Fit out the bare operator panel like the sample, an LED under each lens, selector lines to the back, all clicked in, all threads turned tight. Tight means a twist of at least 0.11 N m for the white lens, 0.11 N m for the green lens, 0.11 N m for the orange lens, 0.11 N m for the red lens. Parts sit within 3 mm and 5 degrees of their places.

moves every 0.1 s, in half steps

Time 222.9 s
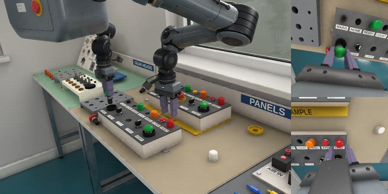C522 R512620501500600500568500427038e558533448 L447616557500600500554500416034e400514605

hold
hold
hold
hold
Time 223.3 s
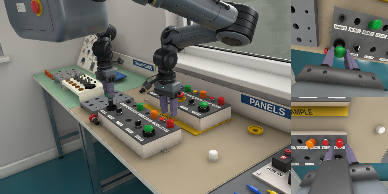C522 R511620501500600500568500427038e558533448 L447617557500600500554500416034e401515604

L500512503
L500526503
L500526500
L500520500
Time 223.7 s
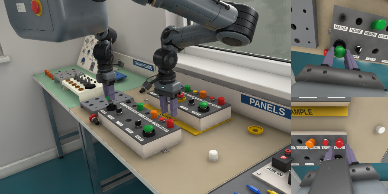C522 R511620501500600500568500427038e558533448 L447621557500600500554500416034e401517604

L500520500
L500520500
L500520500
L500522500
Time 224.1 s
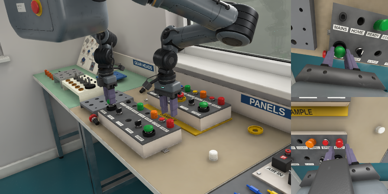C522 R511620501500600500568500427038e558533448 L447626557500600500554500416034e401520603

L500522500
L500520500
L500520500
L500528500501500499500
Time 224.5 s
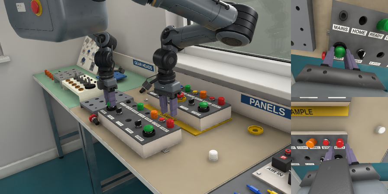C522 R511620501500600500568500427038e558533448 L447628557500600499554500416034e401521602

hold
L500528500
hold
hold
L500512500
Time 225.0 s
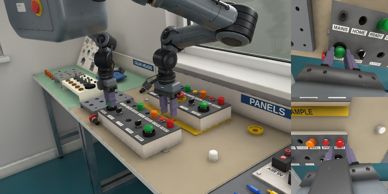C522 R511620501500600500568500427038e558533448 L447629557500600500553500415034e401521602

L500498500
L500496500
L500494500
hold
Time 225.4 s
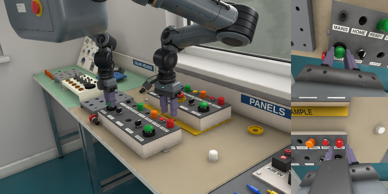C522 R512620501500600500568500427038e559533448 L447629557501600500554500416034e400521602

hold
L500496500500500500511
L500498500
L500500500
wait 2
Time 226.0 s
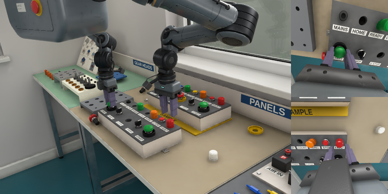C522 R511620501500600500568500427038e558533448 L447629557501600500554500416042e400521602

hold
hold
hold
R525500501500502500535e513476496 L500486500e504486504
R554500501500504500500e522462485 L499470501
